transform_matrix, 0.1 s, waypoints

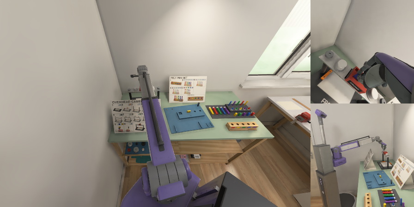R 683 -451 1104, 1 -1 -100, 79 -61 1, 0, tips 15 42 122, 23 54 121, 6 53 123, -8 29 65, -17 30 60. Base. Head -49 44. Camera 11 108 1667, 48 -54 -69, -75 -66 0
matrix: 0.611 0.792 0.006 0.683 0.792 -0.611 -0.009 -0.451 -0.004 0.010 -1.000 1.104; gripper: 0.000; thumb: 0.015 0.042 0.122; index: 0.023 0.054 0.121; middle: 0.006 0.053 0.123; ring: -0.008 0.029 0.065; little: -0.017 0.030 0.060
base: 0.000 0.000 0.000
head: -0.847 0.759

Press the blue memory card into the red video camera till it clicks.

matrix: 0.617 0.787 0.020 0.683 0.787 -0.616 -0.035 -0.451 -0.015 0.037 -0.999 1.099; thumb: 0.015 0.061 0.112; index: 0.021 0.047 0.118; middle: 0.005 0.043 0.118; ring: -0.008 0.028 0.062; little: -0.017 0.031 0.061
